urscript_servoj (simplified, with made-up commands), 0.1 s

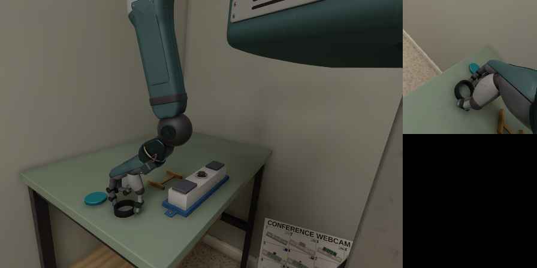R joints -42 81 113 -52 6, 350 282 818, -4 5 -100, 80 60 0, 33, tips 15 13 125, 15 78 126, 6 43 75. Torso joints 880. Base. Camera -107 387 1133, 79 -55 -26, -55 -83 8
servoj([-0.7248, 1.4202, 1.9734, -0.8990, 0.1051])
rq_move(167)
set_thumb([0.015, 0.013, 0.125])
set_index([0.015, 0.078, 0.126])
set_middle([0.006, 0.043, 0.075])
set_torso([0.880])
set_base([0.000, 0.000, 0.0000])

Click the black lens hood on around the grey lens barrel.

rq_move(211)
set_thumb([0.016, 0.022, 0.124])
set_index([0.016, 0.065, 0.124])
set_middle([0.006, 0.043, 0.072])
set_base([0.000, 0.000, 0.0003])
